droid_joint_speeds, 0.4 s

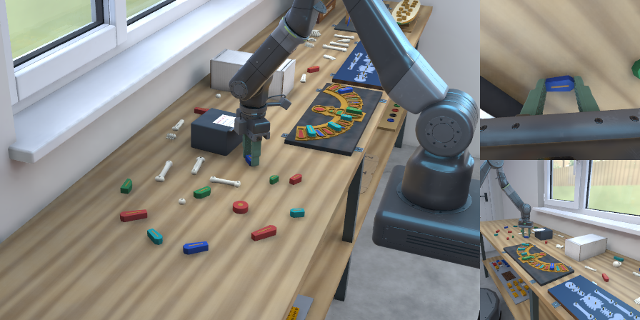R joints 3 50 93 0 37 132, 531 -92 19, 0 0 -100, -71 71 0, 39. Torso joints 427. Base. Camera 35 1392 833, 30 -83 -47, -94 -35 3

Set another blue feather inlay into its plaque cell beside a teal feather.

[0.12, -0.29, 0.04, 0.00, 0.25, -0.16, 0.72, 0.000, 0.000, 0.000, 0.000]
